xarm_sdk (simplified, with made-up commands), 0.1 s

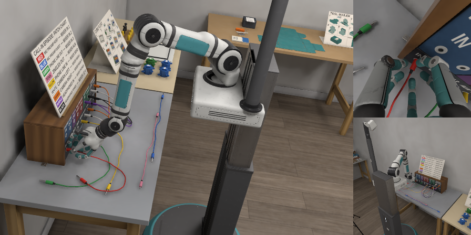R 631 185 68, 71 0 -71, -22 -95 -22, 39, tips 0 -28 147, 27 -9 147, 16 22 147, -17 23 146, -27 -8 146. Camera 221 1493 1169, 0 -84 -55, -99 -8 13
arm.set_servo_cartesian([630.5, 184.7, 68.4, -162.6, -42.1, -24.8])
arm.set_gripper_position(211)
arm.move_thumb(0.0, -27.5, 146.6)
arm.move_index(26.7, -9.0, 146.9)
arm.move_middle(16.3, 22.0, 146.9)
arm.move_ring(-16.7, 22.5, 146.3)
arm.move_little(-26.7, -8.2, 146.4)

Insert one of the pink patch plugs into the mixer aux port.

arm.set_servo_cartesian([617.7, 183.2, 85.8, -162.7, -42.1, -25.0])
arm.move_thumb(0.0, -27.9, 146.6)
arm.move_index(26.5, -8.9, 146.9)
arm.move_middle(16.4, 22.1, 147.0)
arm.move_ring(-16.5, 22.5, 146.3)
arm.move_little(-26.6, -8.3, 146.4)
